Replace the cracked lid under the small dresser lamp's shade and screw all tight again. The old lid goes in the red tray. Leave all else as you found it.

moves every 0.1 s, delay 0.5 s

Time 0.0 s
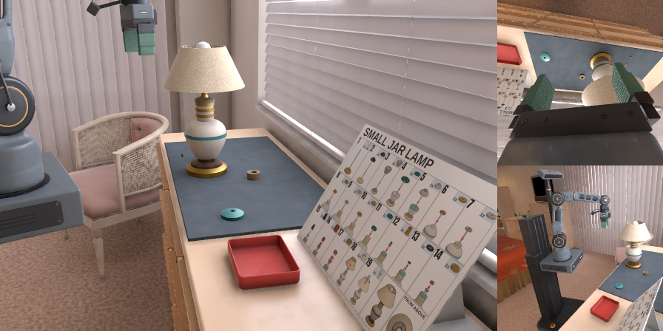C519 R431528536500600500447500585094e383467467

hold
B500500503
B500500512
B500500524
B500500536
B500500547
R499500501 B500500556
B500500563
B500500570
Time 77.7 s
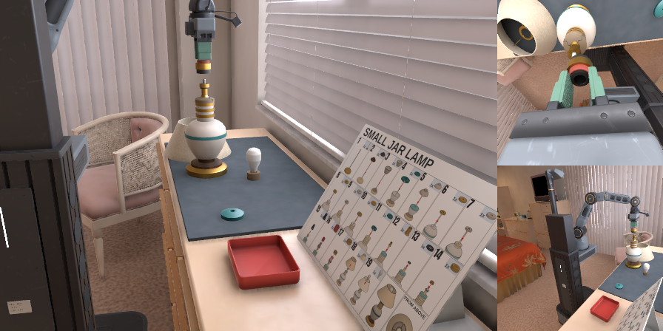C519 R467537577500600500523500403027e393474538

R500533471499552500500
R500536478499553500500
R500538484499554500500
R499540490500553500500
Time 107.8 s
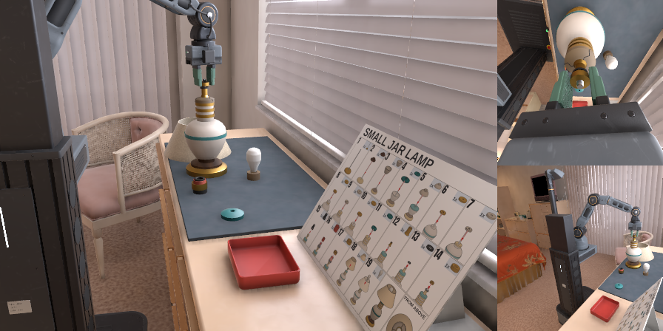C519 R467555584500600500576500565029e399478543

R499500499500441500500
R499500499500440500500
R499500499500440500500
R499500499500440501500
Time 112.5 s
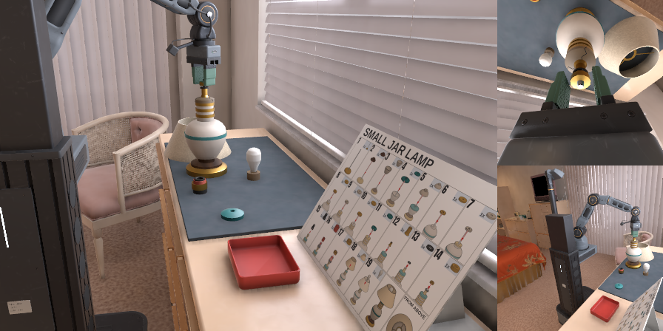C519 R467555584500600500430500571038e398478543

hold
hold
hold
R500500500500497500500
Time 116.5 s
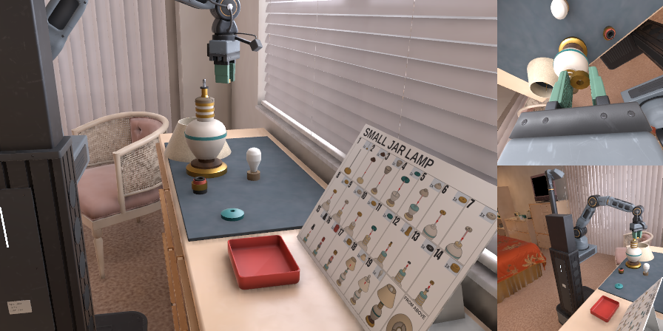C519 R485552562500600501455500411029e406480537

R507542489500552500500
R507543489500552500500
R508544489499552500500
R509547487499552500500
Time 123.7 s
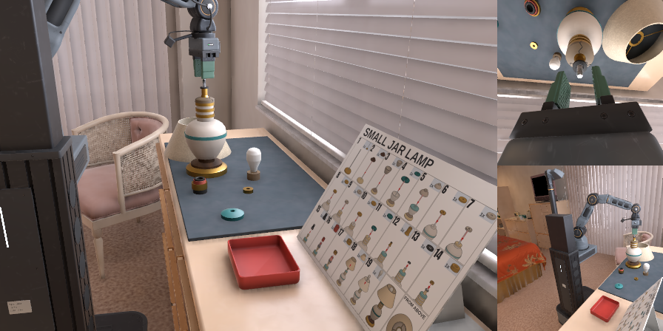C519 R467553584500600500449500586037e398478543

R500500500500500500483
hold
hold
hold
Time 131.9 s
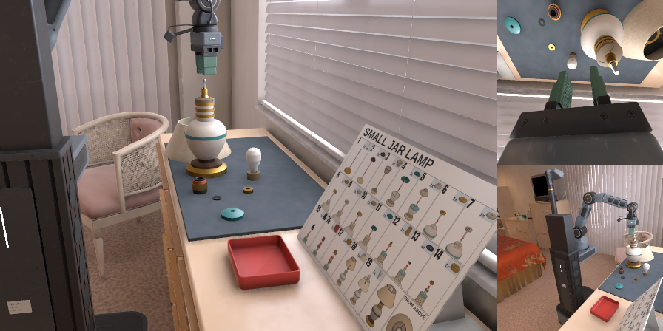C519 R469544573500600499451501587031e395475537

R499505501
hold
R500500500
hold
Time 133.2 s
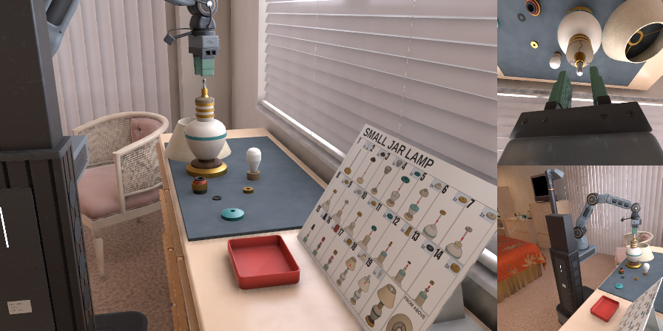C519 R467551584500600500449500586031e398477542

R500505500
R500502500
hold
R500500500500500500481
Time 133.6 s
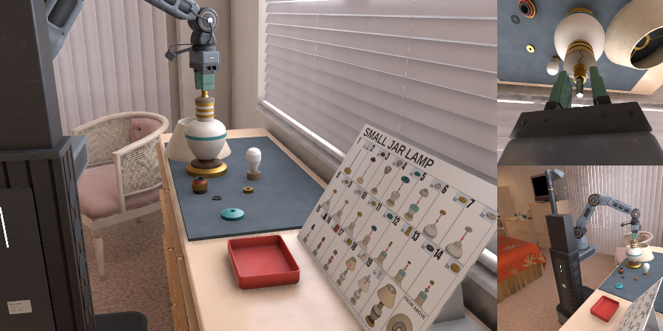C519 R467561584500600500449500586031e400479544

hold
hold
hold
hold
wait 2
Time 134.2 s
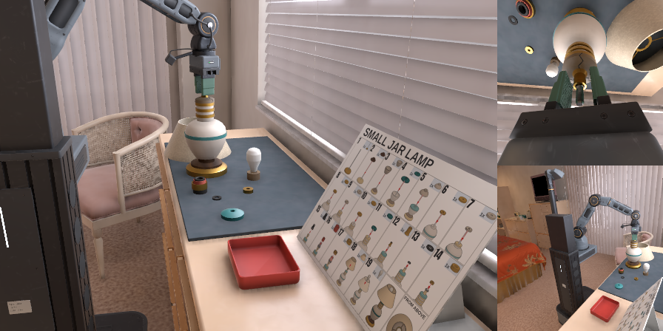C519 R467562584500600500449500586031e400479544

hold
hold
hold
R500493500
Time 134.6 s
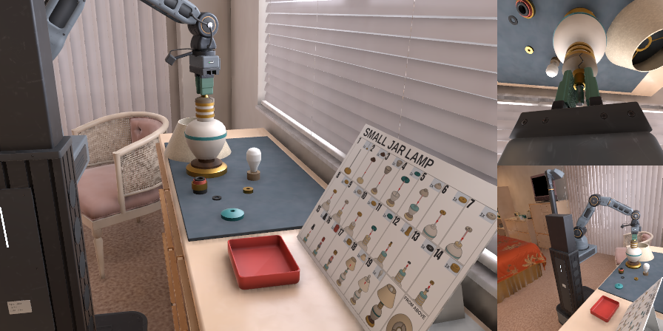C519 R467562584500600500449500586016e400479544

R500484500
R500474500
R500468500
R500468500
R500474499
R502482497
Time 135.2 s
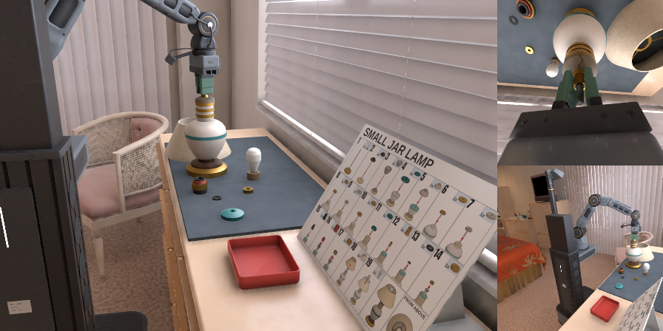C519 R467560584500600500449500586016e400478543

R504490493
R509498484500501500500
R514504473500502500500
R519512462500503500500
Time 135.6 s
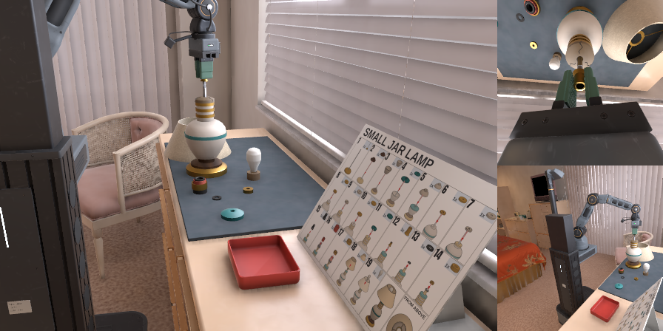C519 R467547584500600500449500586016e397476541

R523520455500504500500
R523530454499505500500
R521539457499507500500
R517547464500507500500
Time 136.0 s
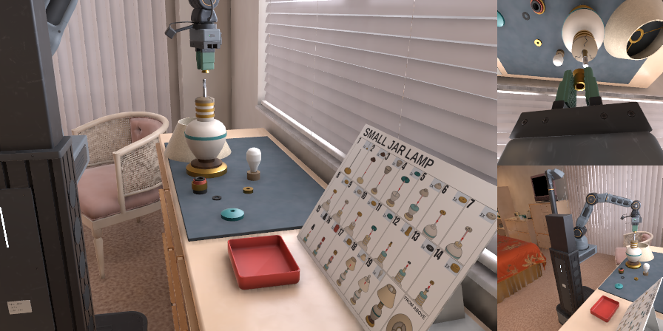C519 R470544579500600500449500586016e397476539

R513553470500507499500
R508558478500507499500
R504561486500508499500
R500562493499507500500
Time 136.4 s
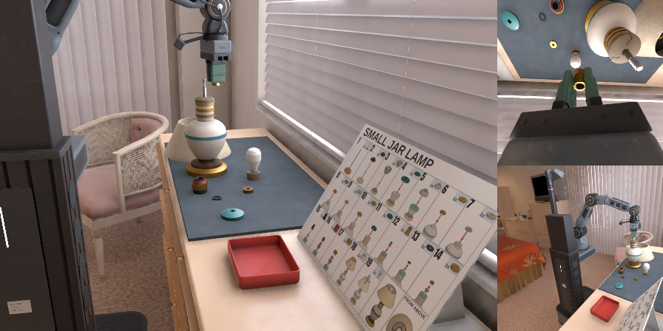C519 R479554560500600500455500589016e404479534

R497563498499506500500
R498560501500506499500
R498557500500505499500
R499547500500503500500
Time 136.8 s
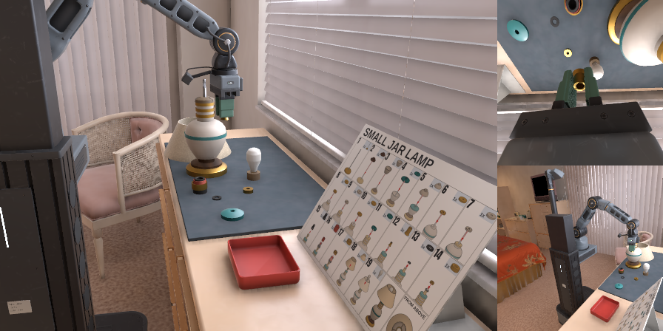C519 R484578548500600501465499594016e415486533

R500537500500502500500
R500526500
R499516499
R500507500
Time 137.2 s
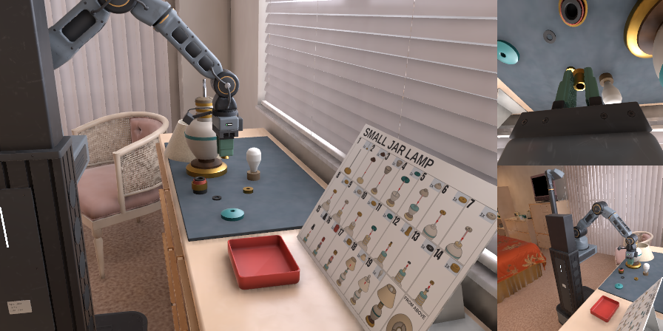C519 R484605547500600500475500597016e425498535

R500502500
hold
hold
R500500500
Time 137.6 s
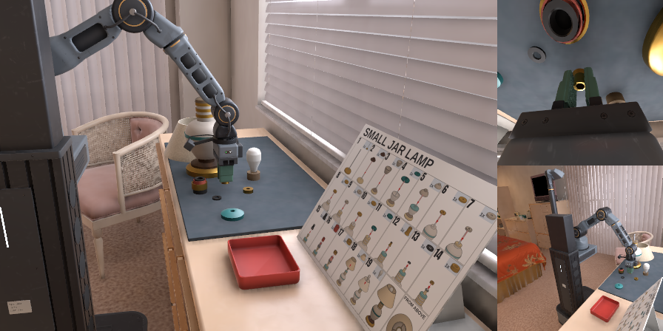C519 R483619546500600500477500597016e430505536

R500502500
R500504500
R500505500
R500505500
R500505500
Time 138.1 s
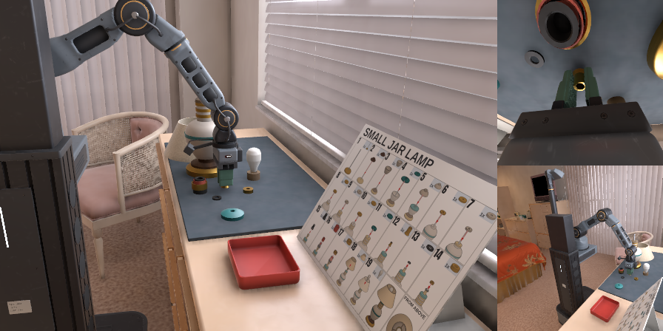C519 R483620546500600500477500597016e430506536

R500505500
R500500500
hold
hold
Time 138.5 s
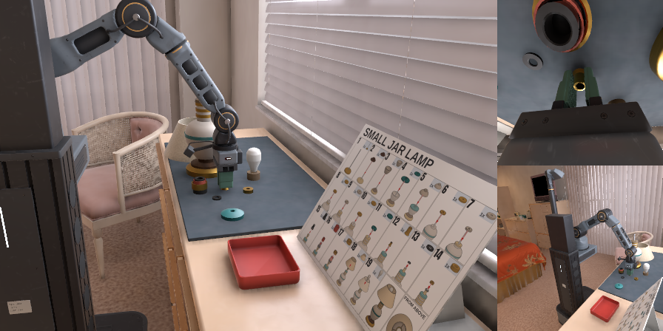C519 R483623546500600500477500597016e431507536

hold
hold
hold
R500500500500500500515
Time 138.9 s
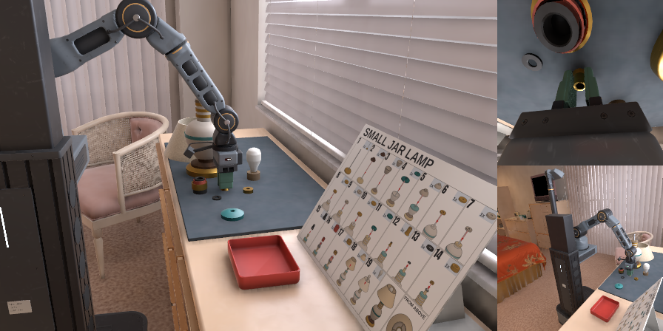C519 R484623546500600500477500597016e431507536

hold
hold
hold
hold
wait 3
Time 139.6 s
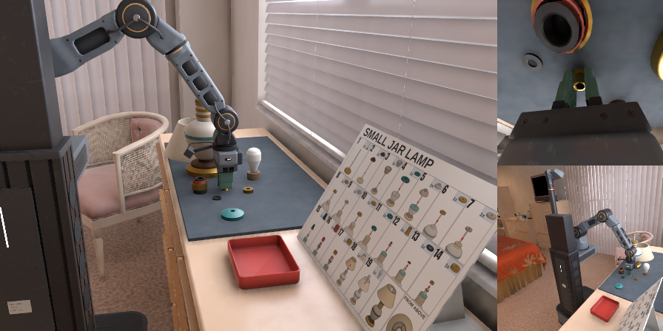C519 R483623546500600500477500597016e431507536

R500493500
R500486500501501500540
R500476500501502500500
R500469501502504501500
R502459502504510503500
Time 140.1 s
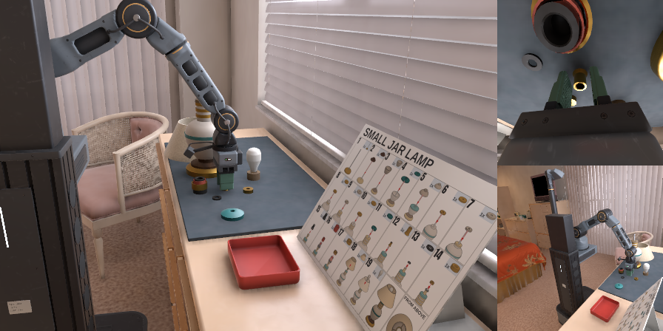C519 R483623546500600500477500597031e431507536

R504452503506517506500
R502448510508523509500
R497446519510527511500
R491446526510529514500
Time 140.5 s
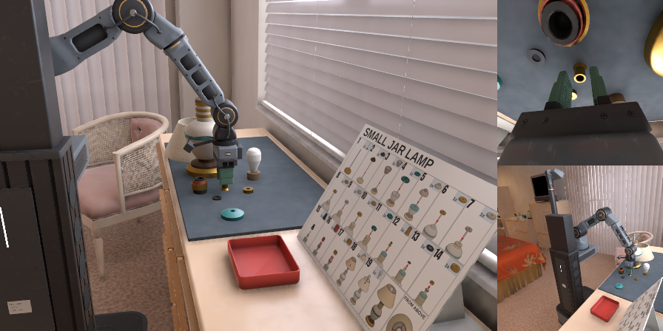C519 R484615546500600501479499598031e428501535

R487448530509531516500
R485451533508530517500
R483451536507528518500
R481452536506526518500
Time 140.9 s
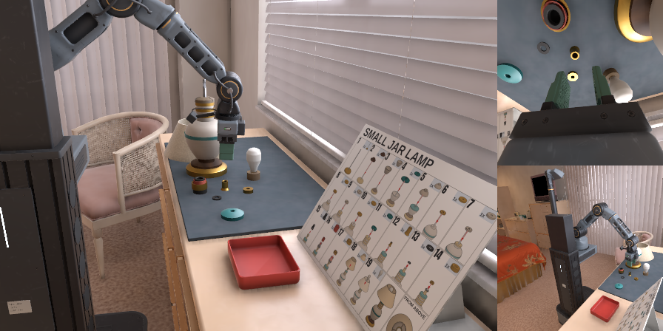C519 R484594549492599512507488599047e421492532

R481455535505523517500
R481458534504519515500
R482462532503514513500
R485467527502510510500
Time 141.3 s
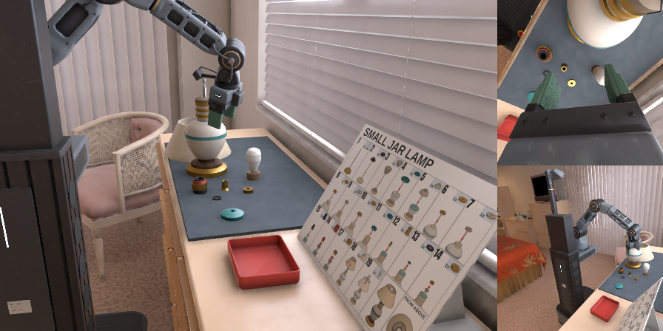C519 R479572563480593531552483584071e414486532

R488474521501507507500
R490482516501504504500
R493489511501502502500
R497497506
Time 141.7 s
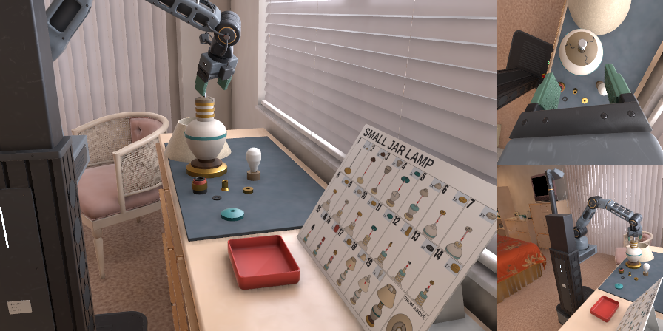C519 R471553577472585545578493562071e408481534

R499503502
R500504500
hold
hold
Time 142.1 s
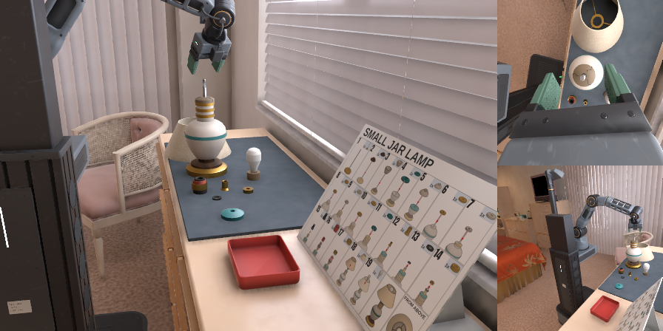C519 R466543586469581549584500554071e404479536

hold
R500507500
R500516500
R500526501
